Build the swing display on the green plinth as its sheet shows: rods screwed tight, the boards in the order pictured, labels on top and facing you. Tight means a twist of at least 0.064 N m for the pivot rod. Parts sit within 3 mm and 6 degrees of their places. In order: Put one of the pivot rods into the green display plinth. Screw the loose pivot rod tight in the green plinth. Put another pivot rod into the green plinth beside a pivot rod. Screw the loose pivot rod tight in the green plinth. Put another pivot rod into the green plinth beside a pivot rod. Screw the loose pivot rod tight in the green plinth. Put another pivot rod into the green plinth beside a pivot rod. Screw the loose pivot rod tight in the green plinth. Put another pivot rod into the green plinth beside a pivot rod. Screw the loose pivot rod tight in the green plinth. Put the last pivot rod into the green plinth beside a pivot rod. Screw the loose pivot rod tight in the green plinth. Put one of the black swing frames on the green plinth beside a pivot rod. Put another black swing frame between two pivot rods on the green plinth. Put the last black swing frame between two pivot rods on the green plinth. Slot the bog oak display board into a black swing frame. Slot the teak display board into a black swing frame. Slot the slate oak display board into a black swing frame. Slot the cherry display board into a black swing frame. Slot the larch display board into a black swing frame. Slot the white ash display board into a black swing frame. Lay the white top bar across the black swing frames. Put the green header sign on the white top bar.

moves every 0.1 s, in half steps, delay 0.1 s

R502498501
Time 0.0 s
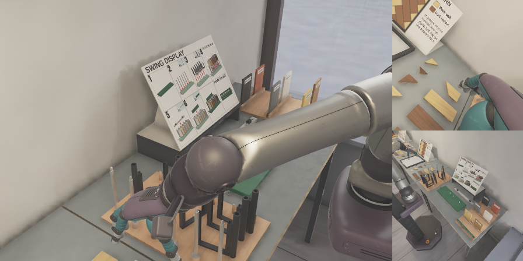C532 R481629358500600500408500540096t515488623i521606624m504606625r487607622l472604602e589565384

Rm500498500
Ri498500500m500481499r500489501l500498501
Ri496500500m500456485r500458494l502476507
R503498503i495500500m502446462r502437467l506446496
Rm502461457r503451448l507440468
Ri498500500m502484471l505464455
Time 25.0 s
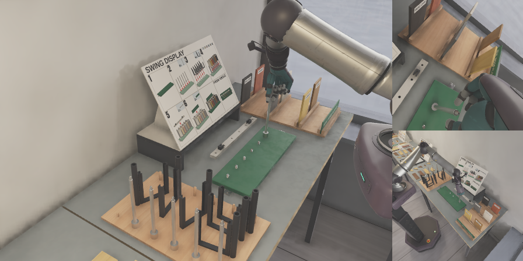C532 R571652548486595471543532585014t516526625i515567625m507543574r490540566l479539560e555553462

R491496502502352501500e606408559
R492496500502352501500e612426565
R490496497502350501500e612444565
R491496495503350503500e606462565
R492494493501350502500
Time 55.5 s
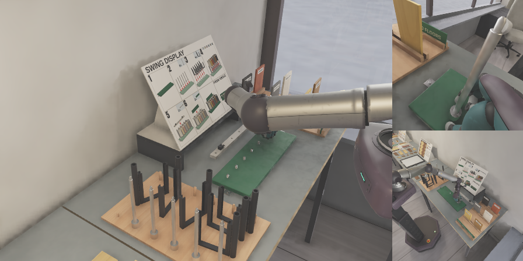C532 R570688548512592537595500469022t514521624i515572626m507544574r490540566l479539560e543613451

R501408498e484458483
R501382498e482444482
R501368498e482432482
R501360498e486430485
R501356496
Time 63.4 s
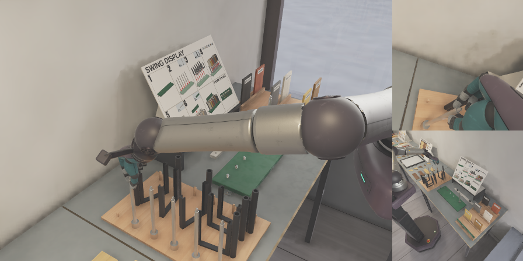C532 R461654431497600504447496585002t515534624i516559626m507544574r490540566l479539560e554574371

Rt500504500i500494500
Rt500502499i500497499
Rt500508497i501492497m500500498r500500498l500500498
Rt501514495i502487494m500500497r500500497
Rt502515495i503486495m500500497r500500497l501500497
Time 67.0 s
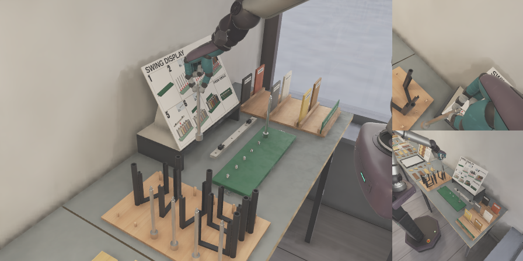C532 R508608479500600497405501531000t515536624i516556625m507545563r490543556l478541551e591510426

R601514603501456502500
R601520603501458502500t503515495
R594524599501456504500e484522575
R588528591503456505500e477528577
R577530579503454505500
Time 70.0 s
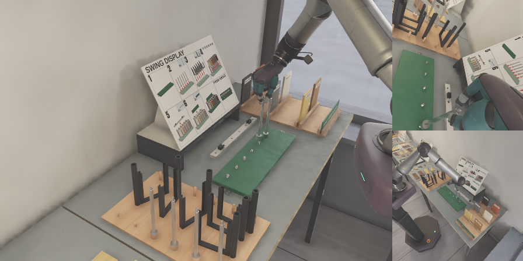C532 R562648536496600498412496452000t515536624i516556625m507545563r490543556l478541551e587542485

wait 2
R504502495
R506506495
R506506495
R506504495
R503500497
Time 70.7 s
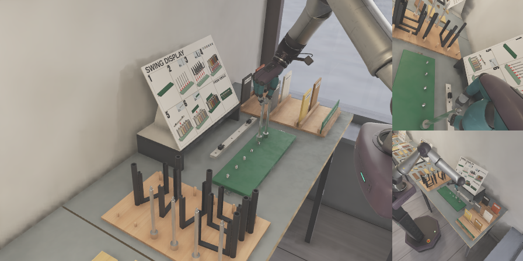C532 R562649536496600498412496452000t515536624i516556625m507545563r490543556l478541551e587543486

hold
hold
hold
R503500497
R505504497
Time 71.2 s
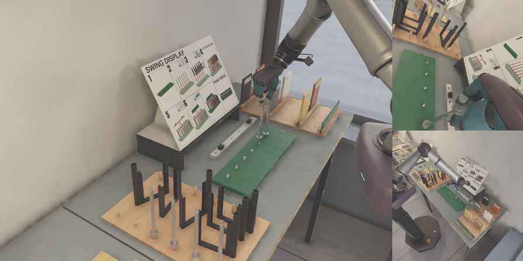C532 R562649536496600498412496452000t515536624i516556625m507545563r490543556l478541551e587543486

R505508497
R502510499
R501512498
R501510498
R503508497
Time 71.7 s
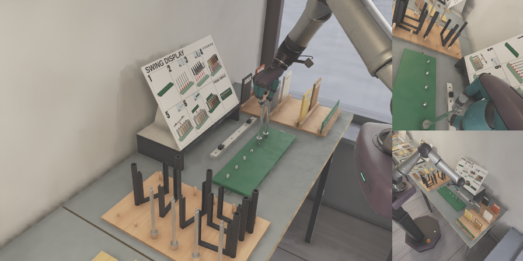C532 R562651536496600498412496452000t515536624i516556625m507545563r490543556l478541551e587544487

hold
hold
hold
R501498498504526495500
R499498498505556489500t503515494i503485494
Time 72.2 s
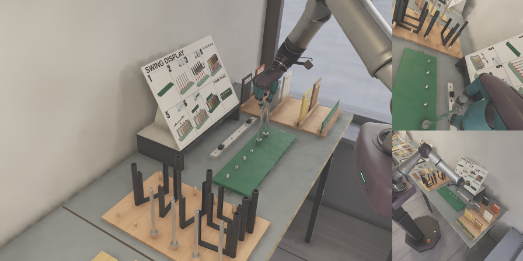C532 R562652535497600498411496454000t515537624i516557626m507545563r490543556l478541551e587544486

R497498497506594481500e478446441
R495498496503620476500
R496498499498636472500
R498500501494642471500e436468412
R499500502489636474500e416494412
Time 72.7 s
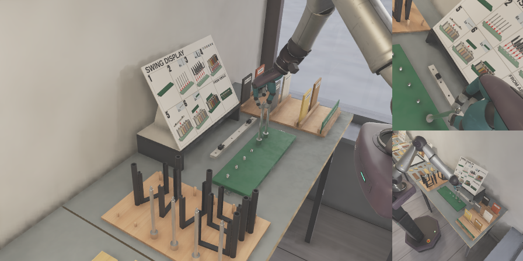C532 R562652536512599495406513531000t515536624i517556625m507545563r490543556l478541551e581534473

R501500504488630478500e399520413
R503500505484624483500
R505500506485624487500
R507500504486626490500e395576427
R510500501490632493500t506517494i501487495e393592424
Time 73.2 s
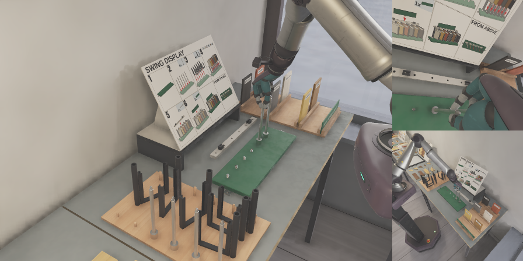C532 R562652536508596473467529590000t514535624i517555625m507545563r490543556l478541551e561541457

R511500499495638496500e399604426
R511500497496642499500e413610434
R510500495498646499500e428614447
R511500493498646499500t503515495i501490497e444610464
R509500492499648498500e460598482
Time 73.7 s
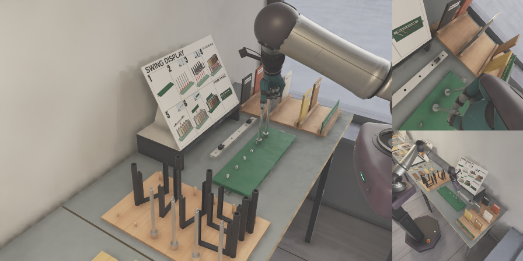C532 R563652536480595476557531576000t516535624i516555625m507545562r490543556l478541551e544562445

R507500490498648499500t503518494i502488496e475582501
R505500489498648499500e488566519
R505500489498648499500e498552535
R503500490498648499500e505540545
R501500490498648501500e512526552
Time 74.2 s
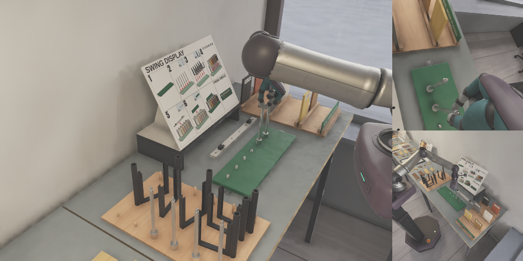C532 R563652535469595504594531488000t516535625i516555625m507545562r490543556l478541551e541576448

R498500491499642502500e514516550
R498500493499626502500e516510551
R497500495499600502500
R499500496499562502500
R501500498499530502500
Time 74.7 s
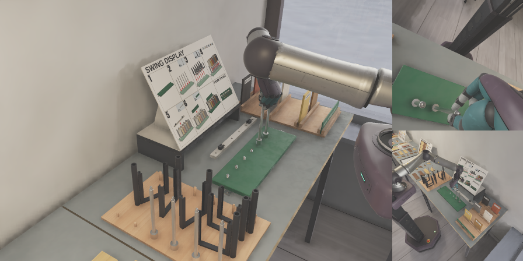C532 R563652535482595525555531423000t516535625i516555625m507545562r490543556l478541551e543578456

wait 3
Rt503516494i502489496
Rt501507498i501495498
Rt500499500i500501500
Rt500498500i499503500
Rt500496500i499505500
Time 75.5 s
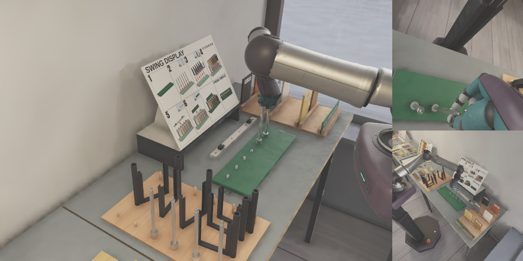C532 R563652535483595526552531420003t515533625i516557625m507545562r490543556l478541551e543577457

Rt500492500i499510500m500500502r500499502l500499502
R502498499t500494500i499510500m500499507r500498506l500498505
Ri500506500m500499505r500499505l500499504
Rm499499507r500499503
R502496499500480500500r500500502l501500502
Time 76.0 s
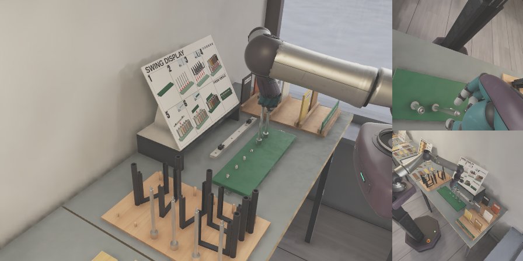C532 R563652535483595526552531421014t515526625i515567625m507544569r490541561l478540555e543577457

R504494499500452500500m500500505r500500502
R504494501500414500500m500500502r500500502l500500502e488496469
R505496504502384501500m500500502r500500502l500500502
R505498506502364501500r500500502e484492449
R504498507502354501500r500500502
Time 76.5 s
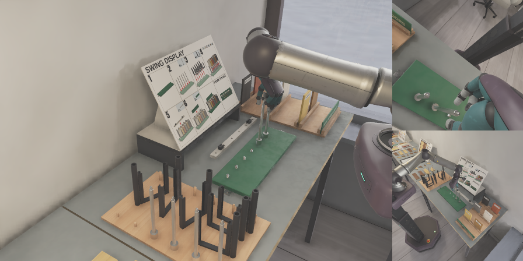C532 R563652535470595512587532462014t515526625i516567625m506543574r490541564l478540558e541576451

R504498507501352498500l500500501
R502496507501350498500r500499501e500456465
R498498506502350499500
R496498505502350499500l501499500e518430489
R494498505502352501500
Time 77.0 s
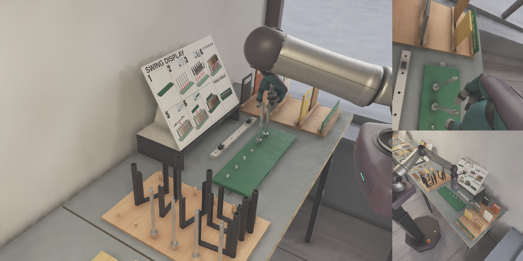C532 R563651536475595481575532557014t515526625i516567625m506543574r490540566l478539559e542566445

R494498505502354501500e547402524
R494498505502358501500
R495498503504358501500e575402556
R494498500504356501500
R494498498504354501500
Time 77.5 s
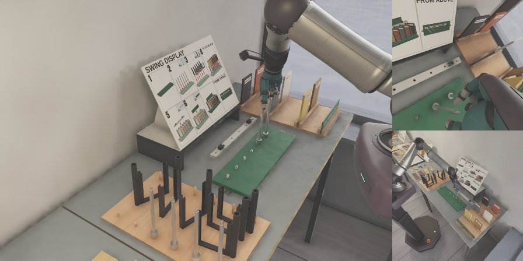C532 R562652536503595468491532594014t515526625i516567625m506543574r490540566l479539559e555546453

R493496496504352501500e588438574
R493496496502350501500e579460572
R493496494502350501500e566478566
R496496493501350502500e555492560
R498496491501350502500
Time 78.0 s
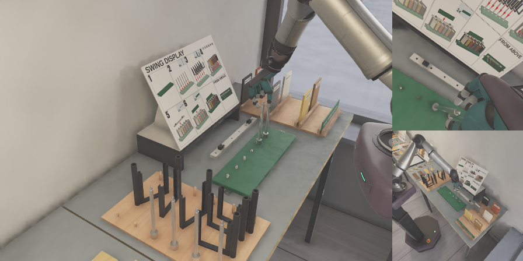C532 R562652536529595487413531539014t515526625i516567625m506543574r490540566l479539559e570537467

R501498490499350502500
R503498489499350502500e523516540
R505498489500350500500
R507498490500352500500t500503499
R509500492500352500500t500508498i500495499m500500499r500500499
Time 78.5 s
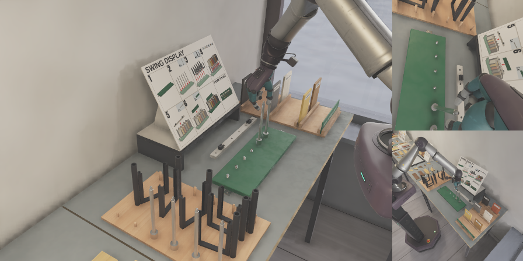C532 R562651535525595519424531443014t515527625i516567625m506543574r490540566l479539559e576540475

R510500495500362500500t500505500i500496500m500501500r500501500e498516514
R509498497500380500500m500500501e494514507
R507498496500412500500t500501501i500498501m500500501r500500501e491510502
R504498495498448499500t500503500i500497500
R501500496500492500500t500505500i500495500
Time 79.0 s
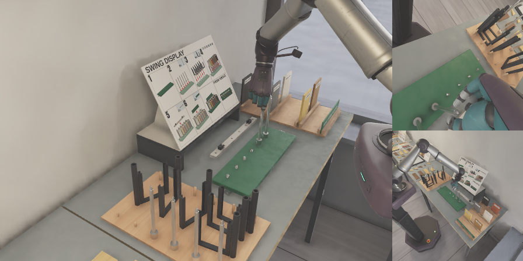C532 R562651535504595531486531406005t515533624i516562626m506543575r490540566l479539559e575542477

R499500498500536500500i500495500
R498500501500578500500t499500500i500495500
R496498501500612500500i501495500e503494497
R495498503500634500500t501507498i501495498m500500499r500500499
R496498505500644500500t502514496i502490496m500500497r500500497l500501498e495486482
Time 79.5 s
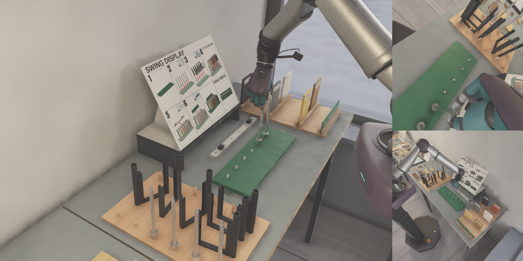C532 R562651535519595525441531425001t514534625i516557626m506543574r490540566l479539559e576541476

R498498508499648502500t503518494i502486494l501500497
R500498508499648502500m500500497r500500497l501500497
R500498508499650502500m500500497r500500497l501500497e478484462
R502498509500650500500m500500497r500500497e468488455
R504498507500650500500m500500497r500500497l500500498e456496445
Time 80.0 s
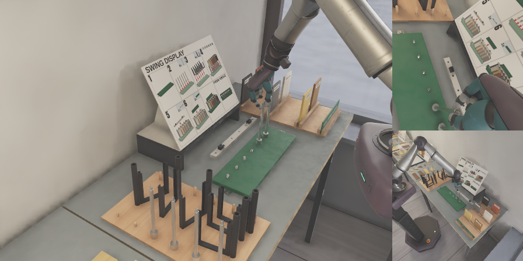C532 R562652536530595495406531514000t514536624i516557625m506544569r491540561l480539555e573538470

R507498506500648500500m500500497r500500497l500500498
R509498505500648500500
R510498503501648498500m500500497r499501498l500501498e422534427
R511500503501648498500e409556421
R512500502501646498500t504516495m500500497r500501498e401578418
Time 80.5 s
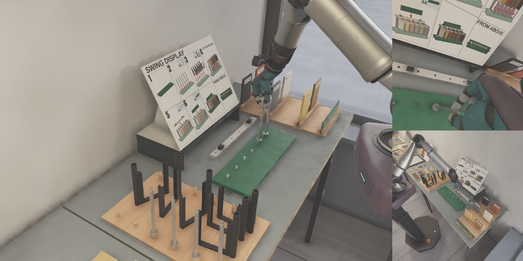C532 R562652536511595470466531588000t515536624i516557625m507544565r490541558l479540552e560542457

R513500500501644498500e406594424
R511498497501644498500m500501498r500501499l500501499e416604433
R510500495501644498500e429610445
R510500495500646500500e446606465
R509500492500648500500t501516494r499502499l500501500e461598484
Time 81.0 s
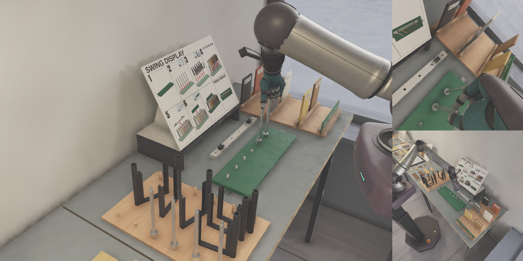C532 R563651536481595476557531576000t516537624i516557625m507545563r490541556l478541551e544561445

R509500492498650499500e476582503
R507500492498650499500e487568517
R505500491498650499500e497554532
R503498490498650499500e505538545
R501498490498650501500e512526552
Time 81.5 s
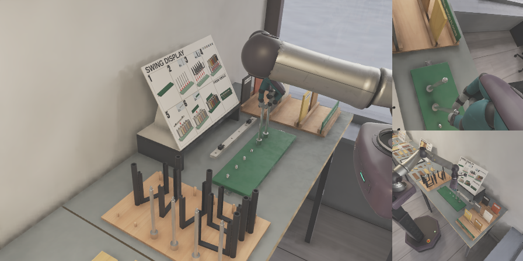C532 R563652535469595505594531488000t515536624i516557625m507545563r490543556l478542551e540575448

R500498492498644501500e516516553
R498500491498626501500
R500498494498598501500
R499498496499560502500
hold
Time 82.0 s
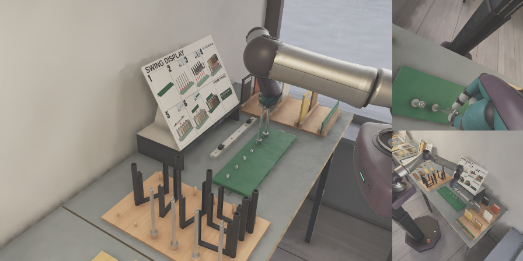C532 R563652535483595525555531422000t514536624i516556625m507545563r490543556l478542551e543577456

Rt504516494
hold
hold
R502498499t502510497i501492497
Rt500502500i500499500
Rt500498500i500502500
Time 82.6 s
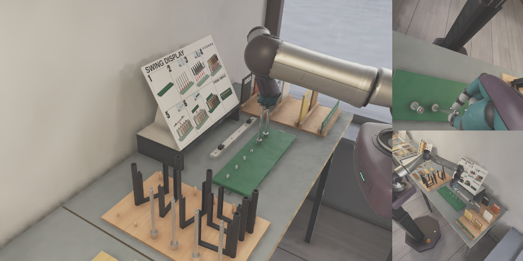C532 R563652535484595526552531420001t515535624i516556625m507545563r490543556l478542551e543577456

Rt500497500i500504500
Rt500493500i499508500m500500502r500499501l500499501
Rt501492499i499508500r500499502l500500503
Rt500495499m500499507r500498506l500499504
Rt500499500m500499504r500499504l501497504
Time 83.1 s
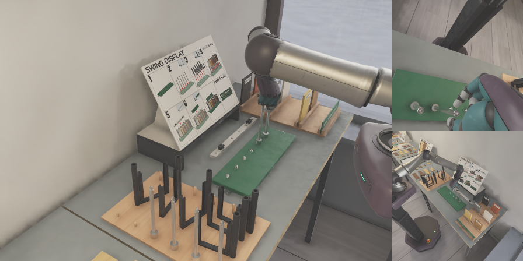C532 R563652535483595526552531420013t515527624i515565625m507545565r490542558l478542553e543577456

R502498499500490500500m500499506r500499507l501498505
R504498499500464500500m500500505
R506500502500430500500m499500505r500499503e490506478
R505500504500394500500r500500501l501500501
R505500506500370500500
